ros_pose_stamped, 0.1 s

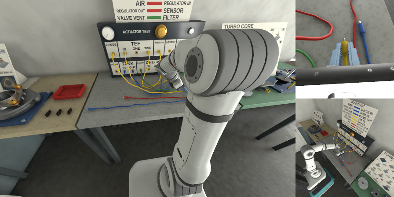R 461 -169 882, -8 -70 -71, -99 11 1, 13. Base. Camera 5 138 1278, 72 -10 -69, -14 -99 0
pose: {position: {x: 0.4610, y: -0.1686, z: 0.8819}, orientation: {x: 0.618, y: -0.688, z: 0.250, w: 0.285}}
gripper: {position: 0.0127}
base: {forward: 0.0000, left: 0.0000, turn_left: 0.000}

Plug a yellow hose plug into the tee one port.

pose: {position: {x: 0.4719, y: -0.1502, z: 0.9188}, orientation: {x: 0.655, y: -0.654, z: 0.265, w: 0.271}}
gripper: {position: 0.0006}
